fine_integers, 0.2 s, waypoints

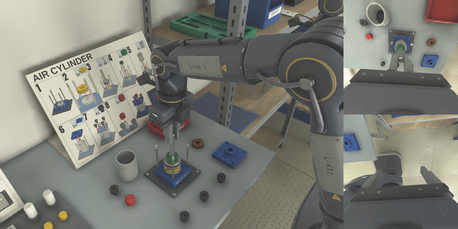R 329 -235 207, 0 0 -100, 0 -100 0, 110. L 501 194 150, 1 0 -100, 0 -100 0, 15. Base. Camera 141 588 650, 53 -58 -62, -74 -67 -1
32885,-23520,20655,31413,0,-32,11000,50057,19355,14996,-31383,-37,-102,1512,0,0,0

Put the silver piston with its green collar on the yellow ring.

32865,-23544,20656,31410,-6,-22,11000,50093,19417,14469,-31419,-195,-33,0,-14,-3,1
